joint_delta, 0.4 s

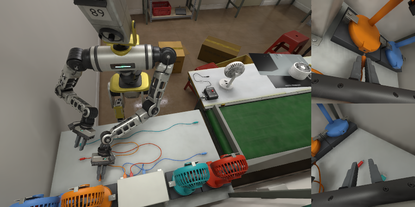R joints -5 40 -32 132 -20 -89 -105, 385 -286 87, 68 -41 -61, -52 -85 0, 27. L joints 35 -15 -60 60 -21 -53 -87, 542 -162 52, 79 -23 -57, 10 -87 48, 10. Torso joints 417. Base. Camera 652 99 885, -55 7 -83, 9 100 2

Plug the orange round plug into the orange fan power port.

R501500500499501500500500 L527489511446512532499490 B500500500
